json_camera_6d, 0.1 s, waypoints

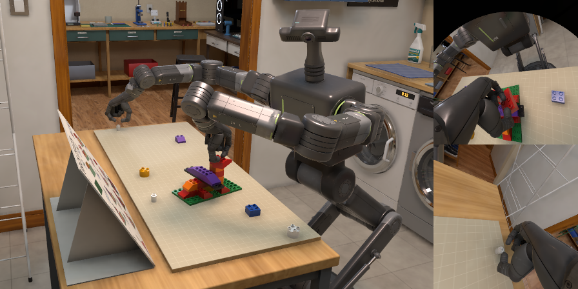R -392 -87 1879, -4 93 35, -97 -12 21, 9, tips 18 30 106, 18 64 108, 6 43 74, -10 40 66, -21 39 59. L 7 46 1301, -5 94 35, -46 29 -84, 8, tips 18 -31 106, 18 -62 108, 6 -44 66, -10 -41 59, -22 -41 53. Base. Camera 642, 4 -93 -35
{"right": {"position": [-0.392, -0.087, 1.879], "rotation": [-0.239, 0.334, -0.912, -0.970, -0.122, 0.210], "gripper": 0.009, "thumb": [0.018, 0.030, 0.106], "index": [0.018, 0.064, 0.108], "middle": [0.006, 0.043, 0.074], "ring": [-0.010, 0.040, 0.066], "little": [-0.021, 0.039, 0.059]}, "left": {"position": [0.007, 0.046, 1.301], "rotation": [0.884, 0.200, -0.422, -0.465, 0.287, -0.838], "gripper": 0.008, "thumb": [0.018, -0.031, 0.106], "index": [0.018, -0.062, 0.108], "middle": [0.006, -0.044, 0.066], "ring": [-0.010, -0.041, 0.059], "little": [-0.022, -0.041, 0.053]}, "base": [0.000, 0.000, 0.000]}

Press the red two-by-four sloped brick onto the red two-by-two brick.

{"right": {"position": [-0.393, -0.087, 1.879], "rotation": [-0.239, 0.333, -0.912, -0.970, -0.122, 0.210], "gripper": 0.009, "thumb": [0.018, 0.030, 0.107], "index": [0.018, 0.064, 0.108], "middle": [0.006, 0.043, 0.073], "ring": [-0.010, 0.040, 0.066], "little": [-0.021, 0.039, 0.060]}, "left": {"position": [0.004, 0.007, 1.349], "rotation": [0.694, 0.278, -0.664, -0.719, 0.212, -0.662], "gripper": 0.000, "thumb": [0.018, -0.033, 0.105], "index": [0.019, -0.058, 0.106], "middle": [0.006, -0.044, 0.066], "ring": [-0.010, -0.041, 0.058], "little": [-0.021, -0.041, 0.053]}, "base": [0.000, 0.000, 0.001]}
